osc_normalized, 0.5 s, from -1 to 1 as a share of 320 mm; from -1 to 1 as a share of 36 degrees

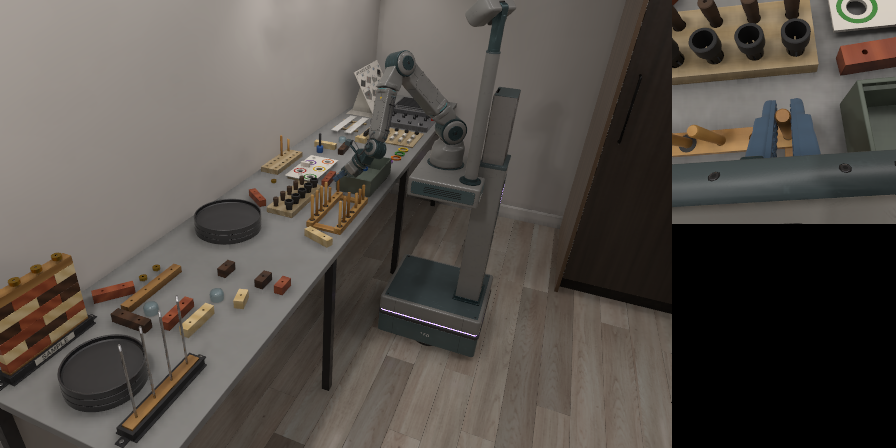R 443 349 99, 71 -1 -70, -1 -100 0, 11. Base. Camera -290 2146 980, 33 -80 -50, -92 -39 3

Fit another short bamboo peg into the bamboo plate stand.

[-0.001, 0.001, -0.012, 0.000, 0.000, 0.000, 1.00, 0.000, 0.000, 0.000]
